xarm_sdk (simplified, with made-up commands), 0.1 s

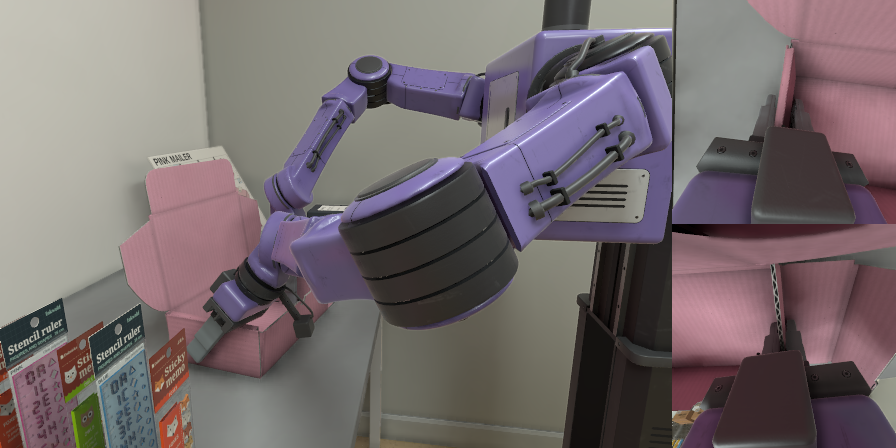R 473 -77 15, 0 1 -100, -9 -100 -1, 11. L 543 161 32, 64 -2 -77, -22 -96 -16, 25. Base. Camera 267 735 358, 14 -96 -23, -99 -14 -1
right.set_servo_cartesian([472.6, -76.8, 14.9, -179.4, -0.2, -5.4])
right.set_gripper_position(95)
left.set_servo_cartesian([543.2, 161.4, 32.1, -168.1, -38.2, -20.4])
left.set_gripper_position(227)
base.move(0.0, 0.0, 0.0)

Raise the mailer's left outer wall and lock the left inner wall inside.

right.set_servo_cartesian([474.9, -78.2, 4.0, -179.9, 0.5, -5.2])
right.set_gripper_position(86)
left.set_servo_cartesian([547.8, 163.4, 7.1, -168.5, -40.1, -20.7])
left.set_gripper_position(203)
